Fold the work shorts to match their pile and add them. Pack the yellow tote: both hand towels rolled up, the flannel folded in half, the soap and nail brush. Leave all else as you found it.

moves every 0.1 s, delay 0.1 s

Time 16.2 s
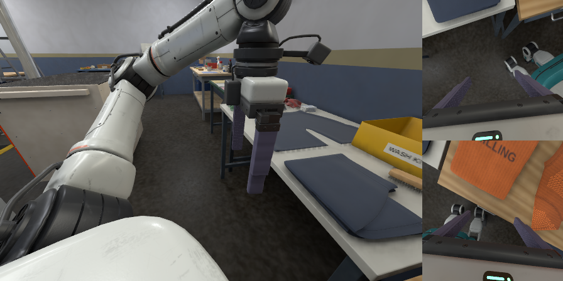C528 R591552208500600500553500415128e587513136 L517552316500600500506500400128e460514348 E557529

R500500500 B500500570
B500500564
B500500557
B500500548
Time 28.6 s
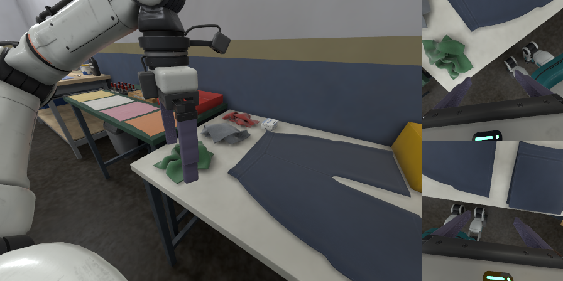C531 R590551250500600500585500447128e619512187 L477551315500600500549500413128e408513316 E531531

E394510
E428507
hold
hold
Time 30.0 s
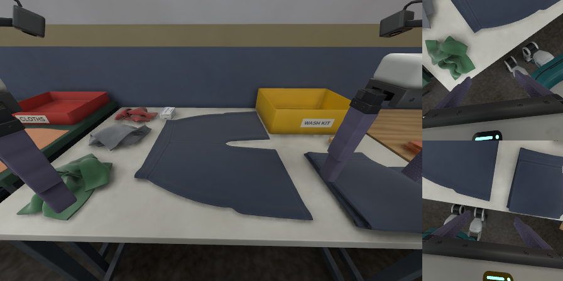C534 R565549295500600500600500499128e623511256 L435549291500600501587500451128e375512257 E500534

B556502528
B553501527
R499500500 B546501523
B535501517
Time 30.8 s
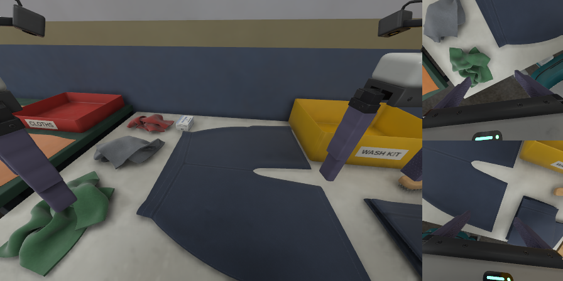C534 R565549294500600499600500499128e623511255 L435549291500600500587500451128e375512256 E500534

hold
hold
hold
R498502521504502500495 L508503519503497499495
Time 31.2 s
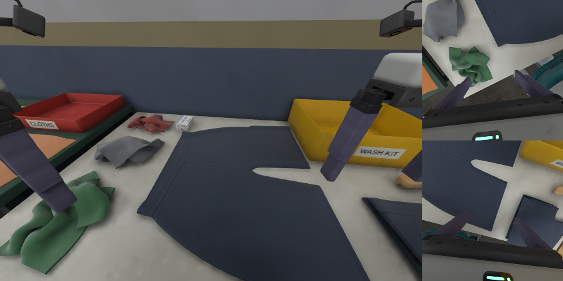C534 R565549294500600500600500499128e623511256 L435549291500600500587500451128e375512257 E500534

R496503543507504499489 L517506539505494498489
R496504552508504499500 L520508547506493498500
R496504552509504499484e487495516 L520508546507493498484
R497503551509504499500e486494515 L520507545507493498500
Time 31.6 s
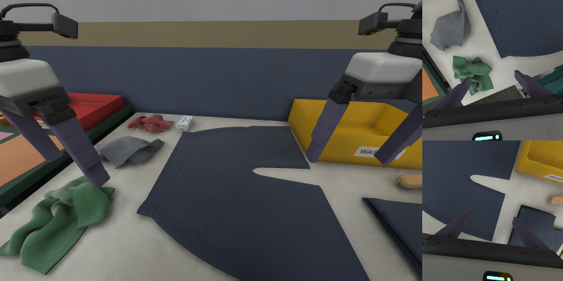C534 R564551309501600508600500495117e619510261 L441551304502600506590501457118e380511263 E500534

R497503551509505499494 L520507546507493498494
R496504551510505499500 L520507547507493498500e519495518
R496503551510504498495 L519506546508493497495
R496503551510504498500 L519506546508494497500
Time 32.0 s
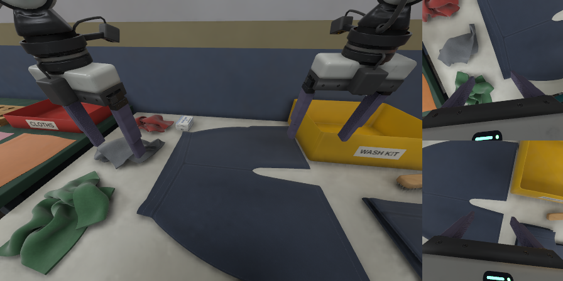C534 R563552331503598520599499488106e613509268 L450555323504599515594502467106e388509272 E500534

R496503552510504499494 L519507546507494498494
R497503552510504499500 L520507547507493498500
R497503551509505499495e479499516 L520506546508493498495e525500518
R496503551509505499500 L519506546508493498500e525500516
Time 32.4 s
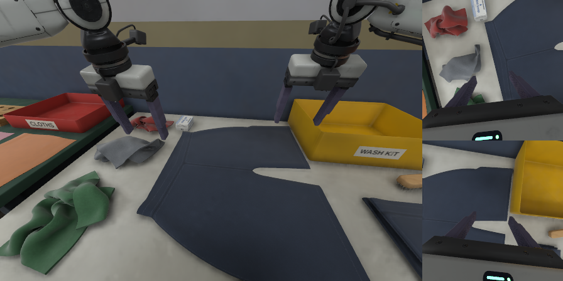C534 R561553353507594532598499482095e604509277 L458557343505597525597501477095e398509281 E500534

R497504550510504499495 L518507545507493498495e526502516
R503511543509503499500 L516511539507494498500
R508518534507503498495 L514516532507495499495
R510522530507503498500 L513518529507495500500
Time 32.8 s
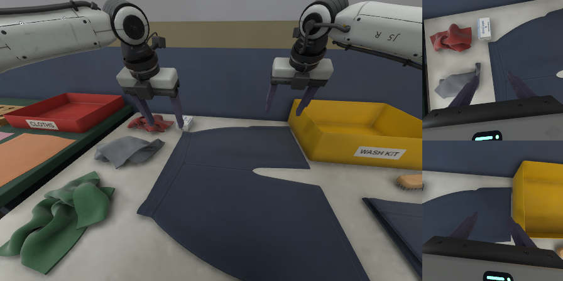C534 R561556373511590542597500475085e595511284 L466561362504594534599500486085e409510288 E500534

R511522529507503498495 L512519529507495500495
R511523529506503499500 L512518528506495499500
R510522529506502499495 L512518528506495499495
R510522529506502498500 L512519528506495500500
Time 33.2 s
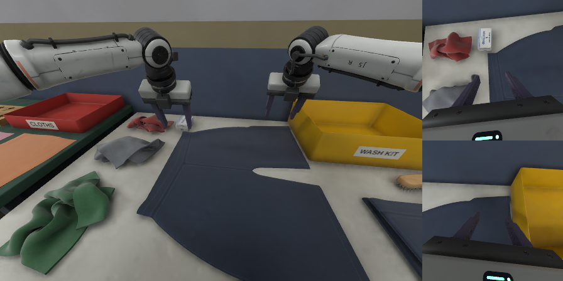C534 R565566386515586549596500471075e592517288 L472569374502591542600501494075e417515293 E500534

R510522528506503498495 L512519528506495500495e523509508
R511522528506503498500 L512518528507495500500
R511522529506503498495 L512517527507495500495
R510522529506502499500 L512518528506495500500
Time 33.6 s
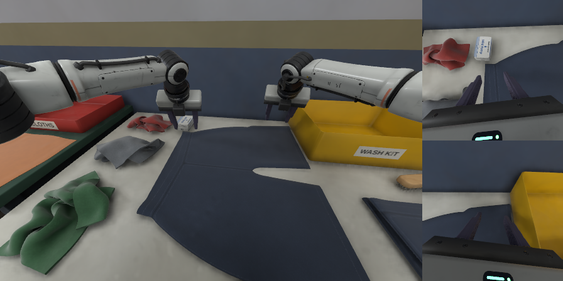C534 R570576399520581555595499467065e587523292 L477577386499587550600501502065e428519297 E500534

R509520527506502499500 L511517526506495500500
R506512516 L507510516504497500500
R502504505 L502503505
R500499500501500499500
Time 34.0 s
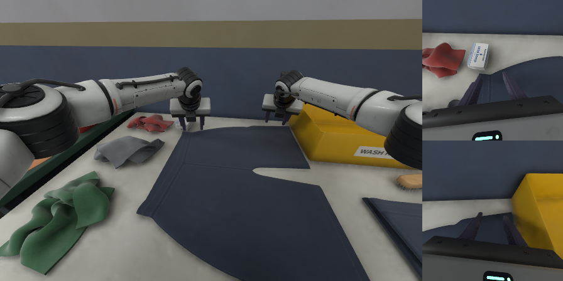C534 R574584409522577560593500465060e580531296 L482584396495583556600500508060e439526299 E500534

R500500500
hold
R501501500 L500500501
R502505501 L500504502
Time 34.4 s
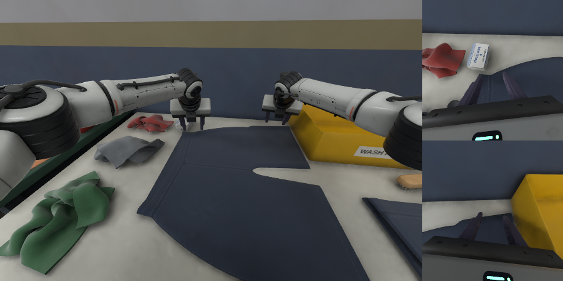C534 R574584409523576560593500465060e580531296 L482584396495583556600500508060e439526299 E500534

R505509502 L501510503
R505511503501500500500 L501512504
R506511503 L501512503
R506512502 L501511503
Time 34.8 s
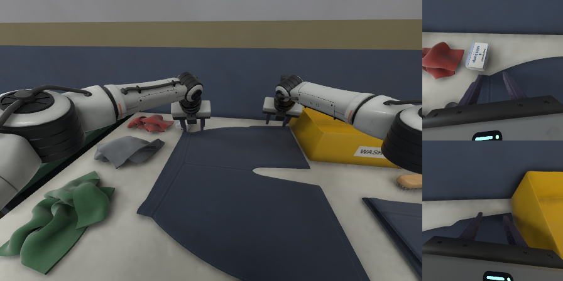C534 R576587410523576561593500465060e580533296 L482587397495583556600500508060e440528300 E500534

R505511502501500500500 L501511504
R503506501
R502502500
L500503500
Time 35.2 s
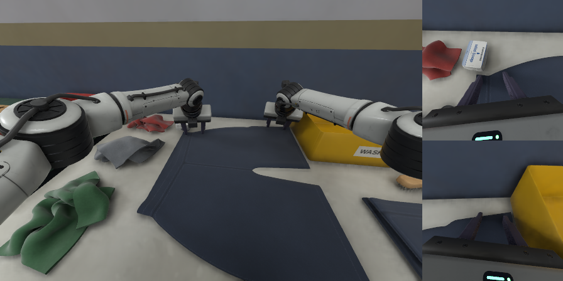C534 R577591411523575562593500465060e581535297 L482591399495582556600500508060e442531300 E500534

hold
hold
R501504501 L500504500
R501506501 L500506500
hold
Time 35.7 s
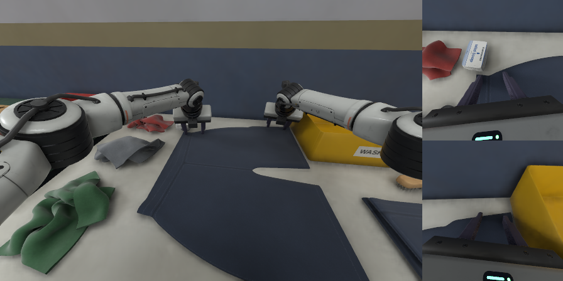C534 R578591411523575562594500465060e581535297 L483591399495582557600500508060e442531301 E500534

hold
R501506500499500500493 L500506500499500500493
hold
hold
R501506500499500500504
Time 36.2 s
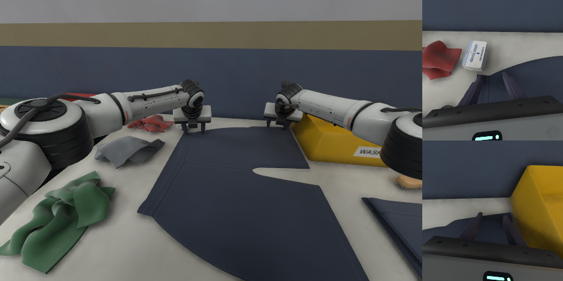C534 R578591411523575562594500465060e581535297 L483591399495582557600501508054e442531301 E500534

hold
hold
R501506500499501500494 L500506500499500499494
hold
hold
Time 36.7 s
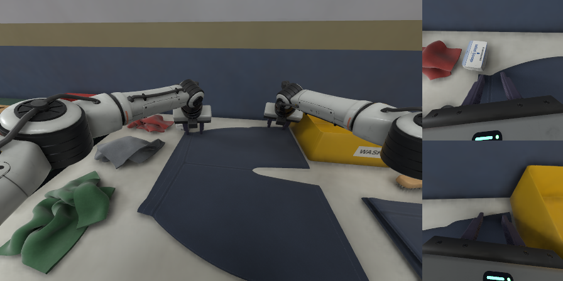C534 R578591411524575562593500464054e581535297 L482591399495582557600500508048e441531301 E500534

hold
R500506500499500500493 L500506500499500500493
hold
hold
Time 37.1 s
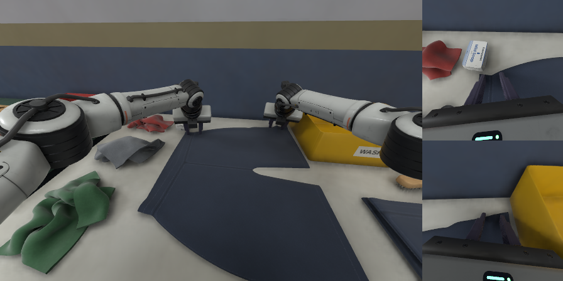C534 R578591411524574562593500464041e581535297 L482591399495582557600500508041e441531301 E500534

R501506500499500501494 L501506500499500500494
hold
hold
R501506500499500500494 L500506500499500499494
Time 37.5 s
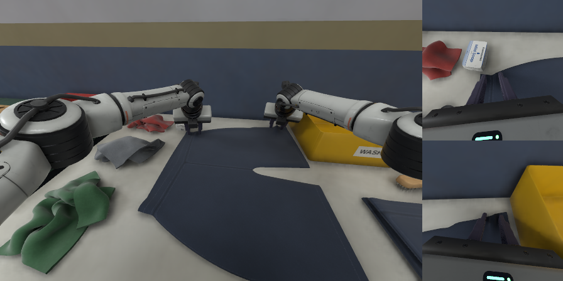C534 R578591411523575562593500464035e581535297 L482591399495582557600501508036e442531301 E500534

hold
hold
R500506500499500500494 L500506500499500500493
hold
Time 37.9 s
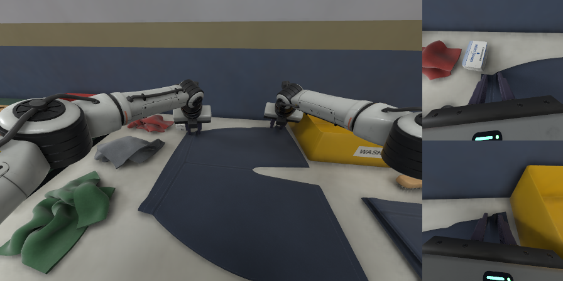C534 R578591411523574563593500465029e581535297 L483591399495582557600500508030e441531301 E500534

hold
R500506501499500500493 L500506500499500500494
hold
R501506500
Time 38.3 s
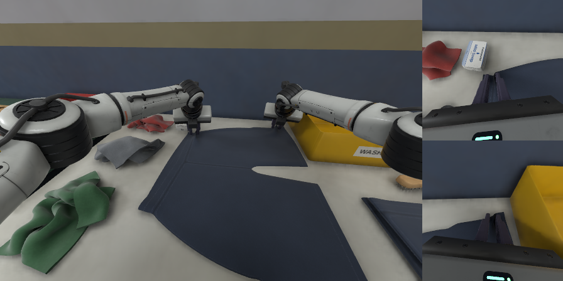C534 R578591411524574563594500465017e581535297 L483591399495582557600500508018e441531301 E500534

R501506500499501500494 L499506500498500500493
hold
L499507500499499500500
R501506500499500500495 L499506500499499500495
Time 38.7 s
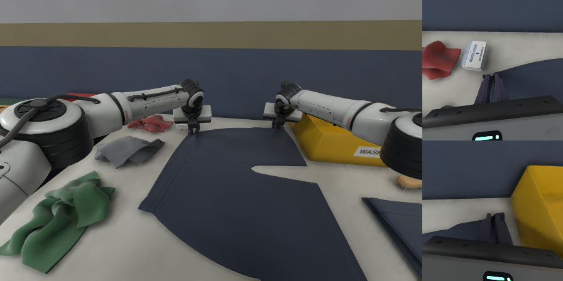C534 R577591411524574562593500464012e581535297 L483591399496582557600500508013e442531301 E500534

L499506500499500500500
hold
hold
hold
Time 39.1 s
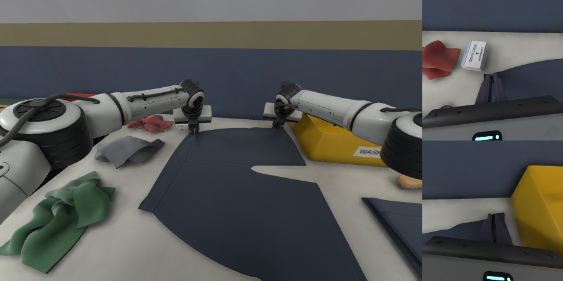C534 R577591411524574563593500465006e581535297 L483591399496582557600499508008e441531301 E500534

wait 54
R500501498 L498503498
R497497495499500500500 L499499496
R495492494 L500496495
R494488494499499500500 L501493495e500491499
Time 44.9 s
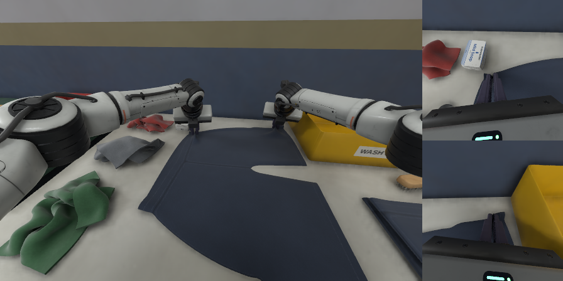C534 R576590409523575562594500465006e582534296 L483590398496582557600500508007e440530300 E500534

R493488494499499500495 L502491496
R493489494 L503491495
R493489494 L503491495
R493488494500499500500 L502491495
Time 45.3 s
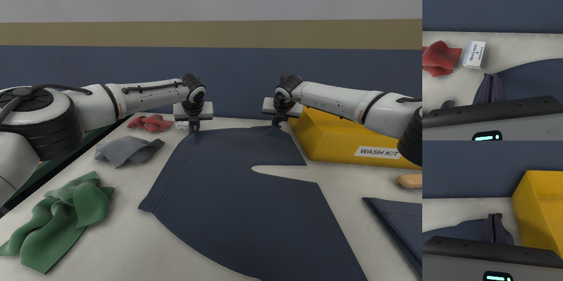C534 R573585407523575562594500465005e584530295 L484587396495582556600500508007e440527300 E500534

R494485489 L501491493500501500500
R495482483500498500500 L499490491
R495480480 L498489490500502500500
R495480479500498500500 L498489490501502500500
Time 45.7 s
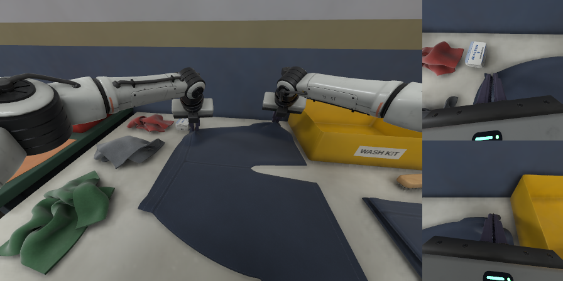C534 R571577401522575563595500467003e588525292 L484582392496582557600500507007e437524299 E500534

R495480479 L498490490501502500500
R496480480499499501500 L498491490500502500500
R496480480499498500500 L498490491500502500500
R496480480 L498490491500502500500
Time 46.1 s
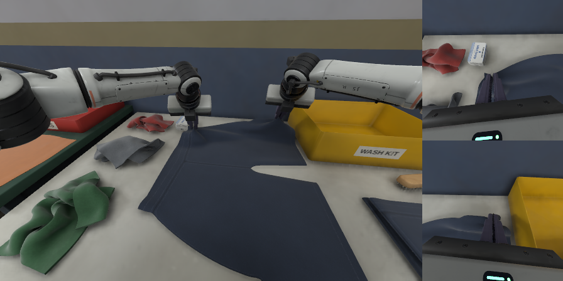C534 R569569392520575563595500469003e595519287 L483578388498582558600500504007e431520298 E500534

R495480480500499500500e509485489 L498490490500502500500
R495480480499498500500 L498490490500502500500
R496480480499498500500 L498490491500502500500
R496481480 L498490491500502500500
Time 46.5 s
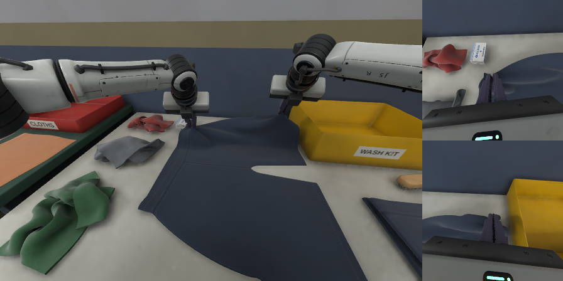C534 R566560383519575563596500472003e600514282 L483574384500581558600500500007e426517296 E500534

R496480480500499500500 L498490490501502500500
R495480480500498500500 L498490490501502500500
R495480480 L498489491500502500500e492490494
R495480480499498500500 L498490491500502500500
